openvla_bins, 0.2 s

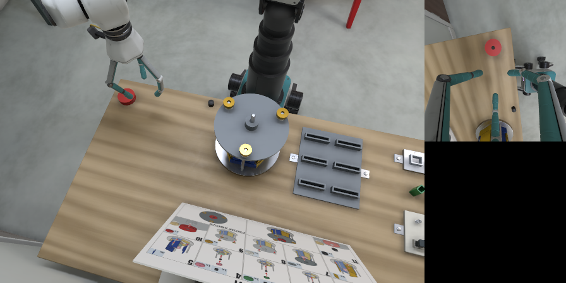R -189 -147 781, 4 42 91, 82 -53 21, 68, tips 0 -40 200, 35 20 200, -35 21 199. Camera 738, -3 -41 -91

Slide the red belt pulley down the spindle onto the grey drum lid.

99 126 150 129 129 133 101 128 128 128 128 128 128 128 128 128
